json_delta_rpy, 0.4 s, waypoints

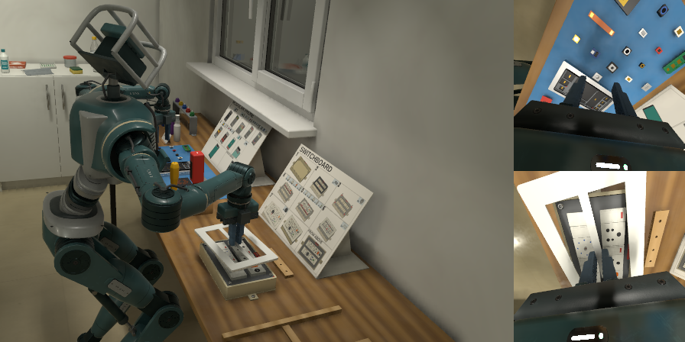R 297 -384 96, -1 1 -100, 99 13 -1, 11. L 299 457 117, 0 0 -100, 91 41 0, 48. Base. Camera -203 -1465 814, 42 82 -38, 90 -42 9

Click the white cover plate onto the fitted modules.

{"right": {"position": {"x": 1.5, "y": -20.5, "z": -2.0}, "rotation": {"roll": -0.3, "pitch": -0.1, "yaw": -7.5}, "grip": 0.00}, "left": {"position": {"x": 0.2, "y": -0.7, "z": 0.5}}, "base": {"forward": 0.0, "left": 0.2, "turn_left": 0.0}}
